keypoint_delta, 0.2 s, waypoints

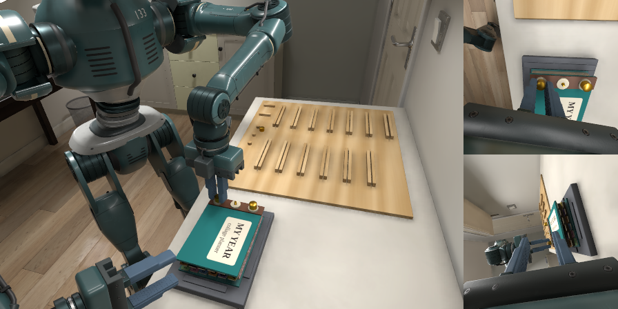R -123 417 304, 77 14 63, -7 99 -14, 40. L -56 449 513, 0 100 0, 86 0 -50, 15. Base. Camera 521, -3 56 83, 100 6 0

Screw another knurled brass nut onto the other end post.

R500500500 L501502499479500501520500500 B500500500
